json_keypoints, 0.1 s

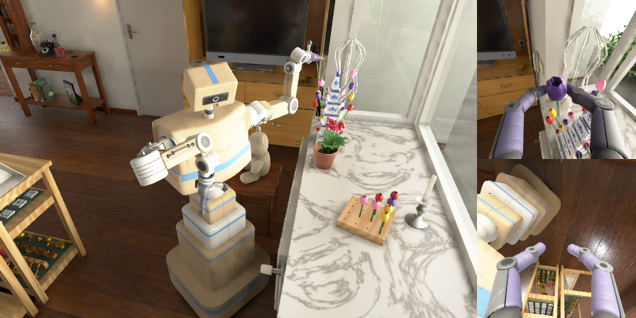R 245 -207 236, -15 -5 -99, 62 -78 -5, 36, tips 0 -27 146, 0 26 147. L -55 853 532, -20 93 -30, 96 25 12, 26, tips 0 21 146, 0 -21 146. Base. Camera 1056 -715 1110, -63 54 -56, 66 75 -2
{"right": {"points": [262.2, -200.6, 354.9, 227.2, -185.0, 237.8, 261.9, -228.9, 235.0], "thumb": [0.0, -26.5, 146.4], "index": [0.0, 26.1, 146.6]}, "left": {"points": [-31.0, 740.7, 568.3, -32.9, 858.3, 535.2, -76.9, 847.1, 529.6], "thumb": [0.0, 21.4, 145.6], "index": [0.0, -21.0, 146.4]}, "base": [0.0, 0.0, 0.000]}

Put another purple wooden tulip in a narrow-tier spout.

{"right": {"points": [262.4, -200.7, 354.9, 227.5, -185.1, 237.8, 262.0, -228.8, 235.0], "thumb": [0.0, -27.0, 146.3], "index": [0.0, 26.0, 146.7]}, "left": {"points": [-59.9, 770.6, 539.6, -62.2, 883.2, 495.2, -91.2, 875.4, 487.7], "thumb": [0.0, 11.1, 142.1], "index": [0.0, -4.7, 140.8]}}
